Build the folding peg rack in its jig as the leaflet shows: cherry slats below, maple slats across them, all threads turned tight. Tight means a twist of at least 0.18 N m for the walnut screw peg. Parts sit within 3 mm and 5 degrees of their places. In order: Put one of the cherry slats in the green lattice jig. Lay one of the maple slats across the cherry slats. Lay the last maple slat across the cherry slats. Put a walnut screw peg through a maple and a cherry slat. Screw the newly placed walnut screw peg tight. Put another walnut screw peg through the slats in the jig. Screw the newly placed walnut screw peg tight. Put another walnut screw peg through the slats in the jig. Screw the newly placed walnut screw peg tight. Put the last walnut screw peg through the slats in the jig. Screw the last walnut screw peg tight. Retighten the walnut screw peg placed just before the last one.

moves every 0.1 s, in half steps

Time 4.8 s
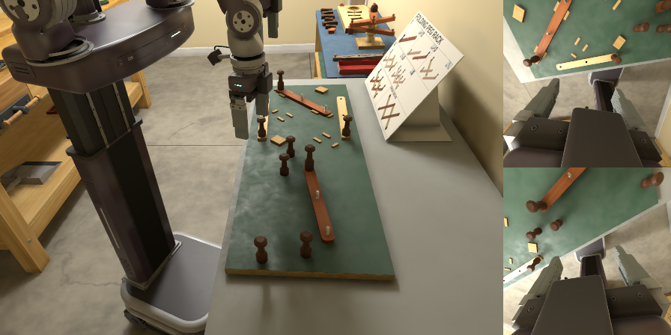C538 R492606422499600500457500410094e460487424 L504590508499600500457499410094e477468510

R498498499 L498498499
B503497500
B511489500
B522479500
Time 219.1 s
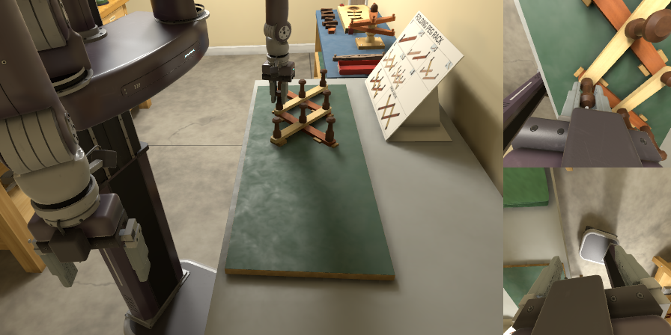C538 R442606326500600501400500495094e436480339 L513643517500600500590500456025e506516512

L500500500500600500500
L502500501500600500500
L502500501500584500500
L502500501500560500500
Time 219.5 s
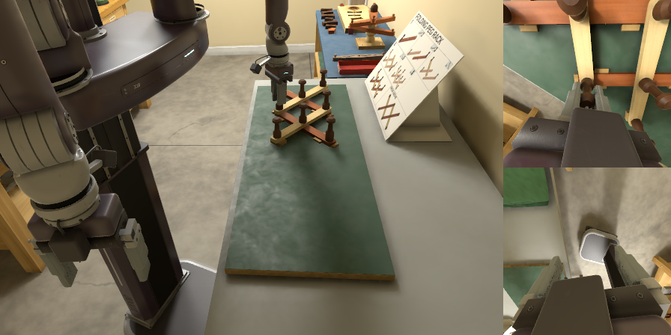C538 R442606326500600501400500495094e436480339 L513643517500600499538500408025e506516512

L502500501500544500500
L502500501500538500500
L502500501500538500500
L502500499500538500500
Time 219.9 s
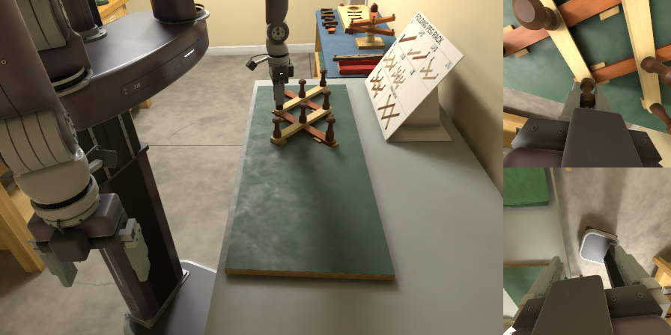C538 R442606326500600501400500495094e436480339 L513643517500600499506499400025e506516513

L502500499500538500500
L502500501500538500500
L502500501500538500500
L502500501500538500500
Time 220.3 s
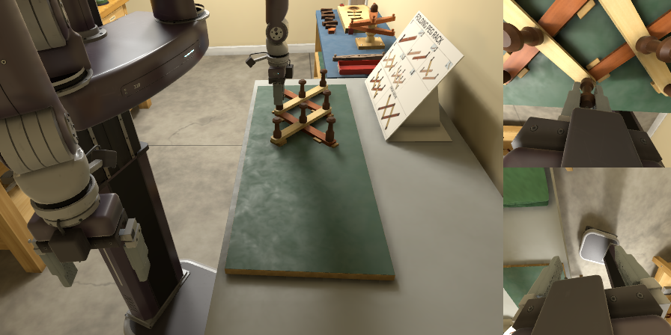C538 R442606326500600501400500495094e436480339 L513643517500600499480499402025e506516513

L502500499500538500500
L502500499501538498500
L501500498501538498500
L501500498500540500500
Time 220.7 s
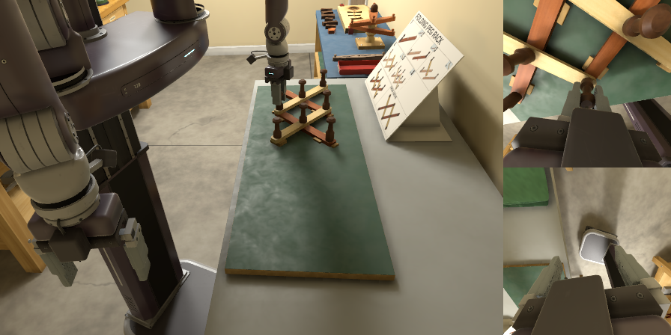C538 R442606326500600501400500495094e436480339 L513643517500600499448499415025e506516512

L501500498500540500500
L501500498500538500500
L501500498500538500500
L501500498500538500500
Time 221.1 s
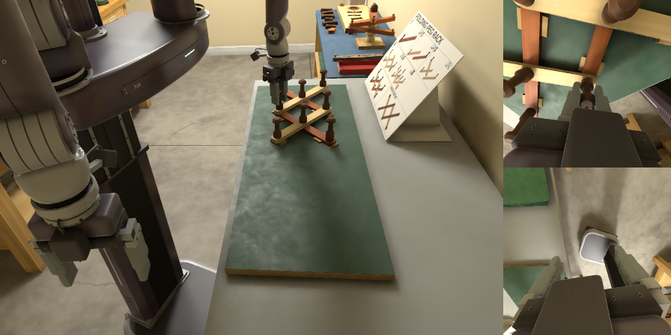C538 R442606326500600501400500495094e436480339 L513643517500600499427499432025e506516513

L501500498502540501500
L501500498502540501500
L501500498500532500500
L501500498501522498500
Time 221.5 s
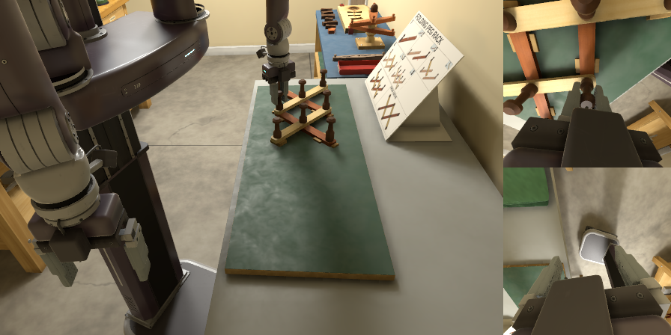C538 R442606326500600501400500495094e436480339 L513643517499600500409499458025e506516512

L500498500500490500500
hold
hold
hold
hold
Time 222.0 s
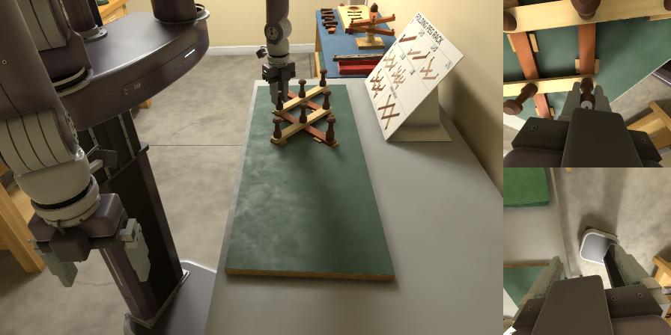C538 R442606326500600501400500495094e436480339 L513643517499600500410499455025e506516512

L500498500500498500517
hold
hold
hold
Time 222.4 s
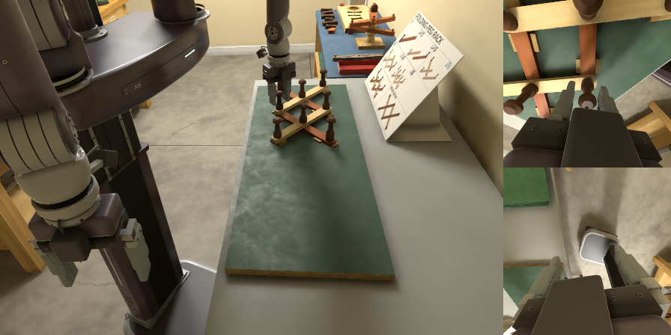C538 R442606326500600501400500495094e436480339 L513643517499600500411499455042e506516512

hold
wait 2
L498482499
L498460499
L502430494500496500500
